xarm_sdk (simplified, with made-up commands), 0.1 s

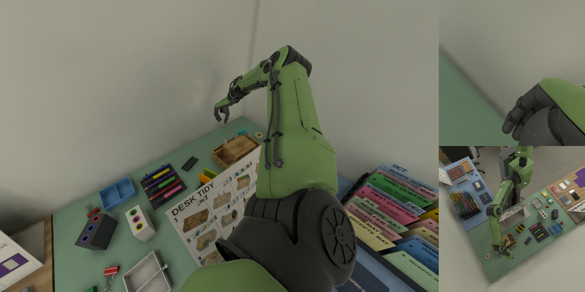R 525 -568 187, -8 2 -100, 99 12 -8, 20, tips 15 29 125, 24 64 125, 6 65 125, -10 40 66. Base. Head -49 46. Camera 103 -62 661, 46 -52 -72, -75 -66 0
arm.set_servo_cartesian([525.5, -568.2, 187.2, -175.6, -1.5, 96.9])
arm.set_gripper_position(180)
arm.move_thumb(15.3, 29.0, 124.7)
arm.move_index(23.6, 64.2, 125.2)
arm.move_middle(6.4, 64.6, 125.1)
arm.move_ring(-9.8, 39.9, 65.9)
base.move(0.0, 0.0, 0.0)
head.move(-48.8, 45.9)

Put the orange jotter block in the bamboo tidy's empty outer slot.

arm.set_servo_cartesian([515.0, -520.4, 167.5, -172.6, -0.6, 112.0])
arm.set_gripper_position(211)
arm.move_thumb(15.4, 27.2, 124.7)
arm.move_index(23.6, 65.9, 125.3)
arm.move_middle(6.4, 66.2, 125.1)
arm.move_ring(-9.9, 39.9, 66.1)
